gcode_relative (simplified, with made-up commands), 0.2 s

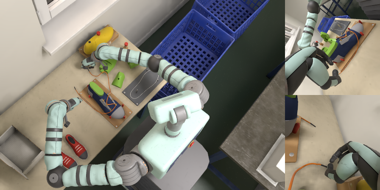R 642 -80 824, 0 -1 -100, 67 74 -1, 0, tips 14 29 91, 16 45 92, 6 37 53. L 486 163 969, 17 -1 -99, 8 100 0, 7, tips 15 -25 90, 15 -54 92, 6 -36 63. Base. Camera 39 414 2436, 15 -34 -93, -74 -66 12

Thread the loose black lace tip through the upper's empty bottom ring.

T1 G91 G1 X-0.1 Y0.1 Z31.6 A0.0 B0.0 C0.0 S8.8
T1 M100 (thumb) 0.0 -1.1 -0.9
T1 M100 (index) -0.2 4.3 -0.3
T1 M100 (middle) 0.0 0.8 3.9
T2 G91 G1 X34.5 Y-30.0 Z-10.7 A0.0 B0.0 C-2.3 S7.0
